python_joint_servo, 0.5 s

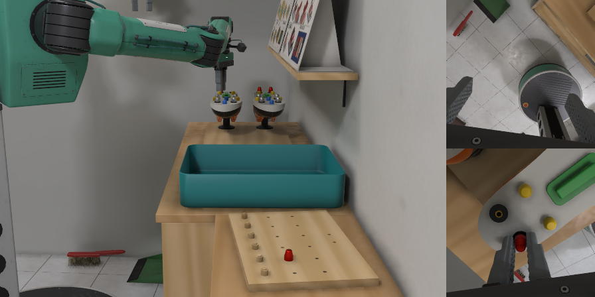R joints 80 -4 -72 51 -109 98 114, 706 79 164, 0 0 -100, -87 -48 0, 15. L joints 143 53 -125 94 120 -98 34, 552 373 437, 0 0 -100, 0 -100 0, 110. Torso joints 611. Base. Camera -349 -1546 431, 53 81 -24, 84 -55 0
right.servo_j([1.404, -0.072, -1.263, 0.896, -1.910, 1.708, 1.983])
right.gripper.move(0.015)
left.servo_j([2.493, 0.924, -2.181, 1.643, 2.089, -1.709, 0.588])
left.gripper.move(0.110)
torso.move(0.611)
base.move(0.000, 0.000, 0.000)

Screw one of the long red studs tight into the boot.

right.servo_j([1.386, -0.084, -1.216, 0.888, -1.958, 1.735, 2.362])
right.gripper.move(0.000)
left.servo_j([2.493, 0.923, -2.181, 1.640, 2.090, -1.711, 0.586])
torso.move(0.610)
